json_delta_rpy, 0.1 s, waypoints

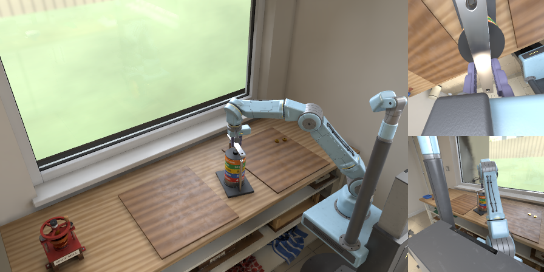R 523 376 255, -1 0 -100, -32 -95 0, 25. Base. Camera -533 1281 1241, 68 -47 -56, -57 -82 -1

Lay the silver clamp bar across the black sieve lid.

{"arm": {"position": {"x": 1.6, "y": 0.3, "z": -9.8}, "rotation": {"roll": 0.0, "pitch": -0.1, "yaw": 0.2}, "grip": 0.01}, "base": {"forward": 0.1, "left": -0.3, "turn_left": 0.0}}
